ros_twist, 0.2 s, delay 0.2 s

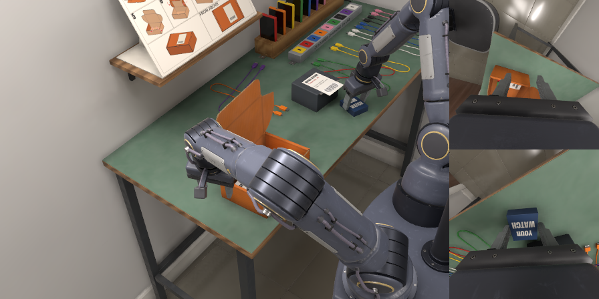R 406 -459 27, 23 -12 -97, 43 90 -1, 59. L 474 188 160, 13 -21 -97, 95 31 6, 54. Base. Camera -90 802 1054, 48 -56 -68, -80 -59 -8

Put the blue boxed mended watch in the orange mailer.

right_twist: {linear: {x: 0.000, y: 0.000, z: 0.000}, angular: {x: 0.00, y: 0.00, z: 0.00}}
right_gripper: {position: 0.056}
left_twist: {linear: {x: 0.033, y: 0.016, z: 0.013}, angular: {x: 0.06, y: 0.08, z: -0.22}}
left_gripper: {position: 0.054}
cmd_vel: {linear: {x: 0.000, y: 0.000}, angular: {z: 0.00}}
